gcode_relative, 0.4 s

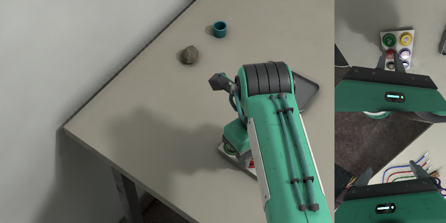R 587 71 213, 0 0 -100, 0 100 0, 110. L 561 489 26, 0 0 -100, 97 26 0, 24. Camera 303 95 821, 15 56 -82, 95 -32 -5

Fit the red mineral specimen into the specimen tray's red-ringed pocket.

T2 G91 G1 X-0.3 Y0.1 Z0.8 A0.0 B0.0 C0.0 S33.8
